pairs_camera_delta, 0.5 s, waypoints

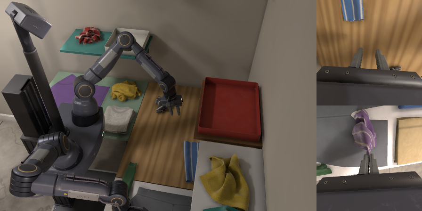R -119 494 1156, 10 83 54, -21 55 -81, 2. L 99 43 1703, 23 73 65, -95 1 32, 31. Base. Camera 2154, -2 -71 -70

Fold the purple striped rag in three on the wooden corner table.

R: position x=+12 y=-70 z=-54 rotation rx=+5.6 ry=+1.7 rz=-6.8 grip=+2 | L: position x=+0 y=+0 z=+0 | base forward=+0 left=+0 turn_left=+0.0
